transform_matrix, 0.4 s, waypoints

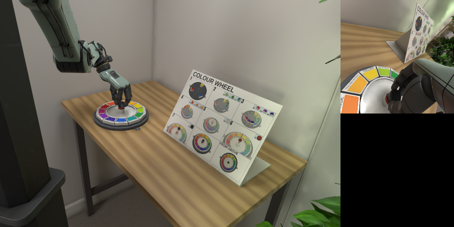R 622 71 76, 1 -1 -100, -22 -98 1, 23, tips 19 33 148, 31 76 150, 8 74 149, -14 52 68. Base. Camera -385 -396 615, 86 19 -47, 25 -97 5
matrix: 0.976 -0.216 0.006 0.622 -0.216 -0.976 -0.009 0.071 0.008 0.008 -1.000 0.076; gripper: 0.023; thumb: 0.019 0.033 0.148; index: 0.031 0.076 0.150; middle: 0.008 0.074 0.149; ring: -0.014 0.052 0.068
base: 0.000 0.000 0.000

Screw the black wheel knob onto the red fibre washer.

matrix: 0.832 -0.555 -0.002 0.623 -0.555 -0.832 -0.001 0.071 -0.001 0.002 -1.000 0.076; gripper: 0.007; thumb: 0.025 0.057 0.141; index: 0.028 0.061 0.145; middle: 0.007 0.065 0.146
